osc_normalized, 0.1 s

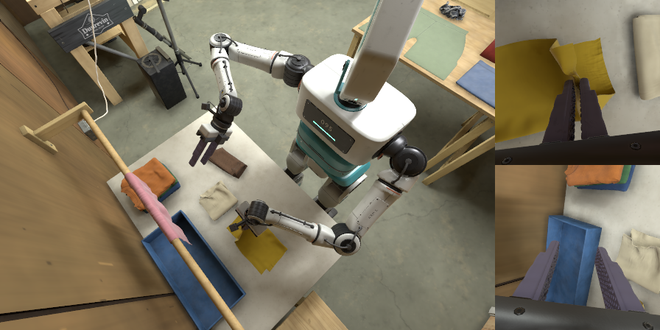R 522 -250 290, 71 2 -70, -70 -3 -71, 50. L 515 12 76, 15 -15 -98, 1 -99 15, 8. Base. Camera 611 214 1152, -24 -35 -91, -78 62 -4

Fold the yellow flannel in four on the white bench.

[0.000, 0.000, 0.000, 0.000, 0.000, 0.000, 0.23, 0.000, -0.047, -0.040, 0.049, 0.007, 0.006, 0.93, 0.000, 0.000, 0.000]
